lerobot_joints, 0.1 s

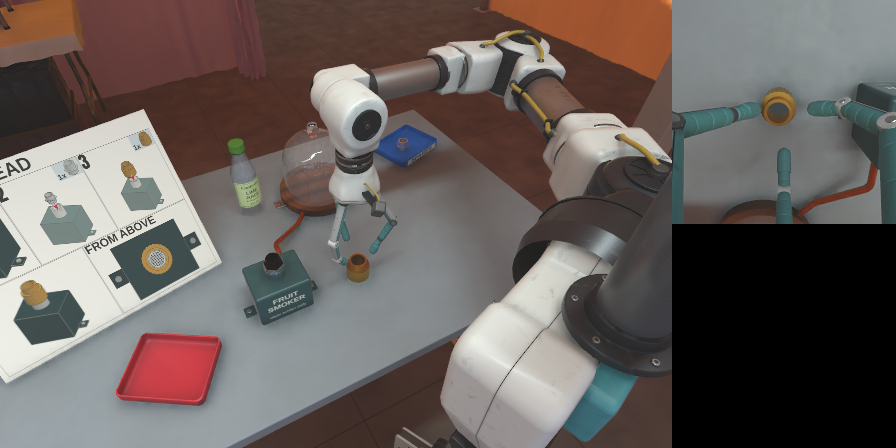R joints 92 45 -85 120 -88 94 -147, 384 -103 82, 0 1 -100, 74 67 0, 55, tips 0 -33 199, 30 17 199, -30 17 199. Torso joints 366. Base. Camera 3 272 688, 53 -46 -71, -68 -73 -4
{"j1.pos": 92.0, "j2.pos": 45.0, "j3.pos": -85.3, "j4.pos": 120.2, "j5.pos": -87.5, "j6.pos": 94.1, "j7.pos": -146.9, "grip.pos": 31, "thumb_x.pos": 0.0, "thumb_y.pos": -33.5, "thumb_z.pos": 199.2, "index_x.pos": 29.7, "index_y.pos": 16.9, "index_z.pos": 199.2, "middle_x.pos": -29.5, "middle_y.pos": 17.1, "middle_z.pos": 199.2, "t1.pos": 366.2, "forward.pos": 0.0, "left.pos": 0.0, "turn_left.pos": 0.0}

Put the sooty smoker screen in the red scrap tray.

{"j1.pos": 97.0, "j2.pos": 37.0, "j3.pos": -84.0, "j4.pos": 113.6, "j5.pos": -82.4, "j6.pos": 97.0, "j7.pos": -142.0, "grip.pos": 31, "thumb_x.pos": 0.0, "thumb_y.pos": -33.4, "thumb_z.pos": 199.2, "index_x.pos": 29.9, "index_y.pos": 17.2, "index_z.pos": 199.2, "middle_x.pos": -29.9, "middle_y.pos": 17.1, "middle_z.pos": 199.3, "t1.pos": 366.3, "forward.pos": -0.1, "left.pos": 0.1, "turn_left.pos": 0.0}
